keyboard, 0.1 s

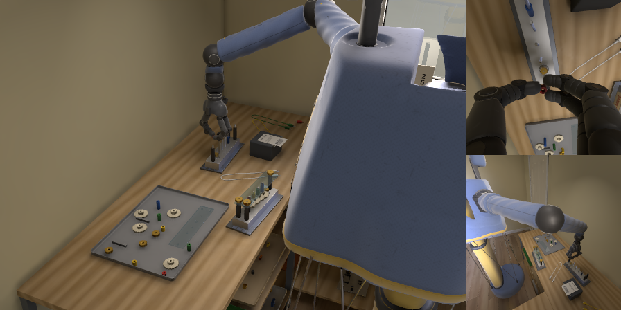R -67 987 1852, 0 100 -1, 79 0 -61, 4, tips 0 -16 159, 15 9 159, -15 13 161. Base. Camera 1127, 0 50 87, 100 -1 0

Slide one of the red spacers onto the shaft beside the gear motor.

> d6 f6 w10 q1 x4
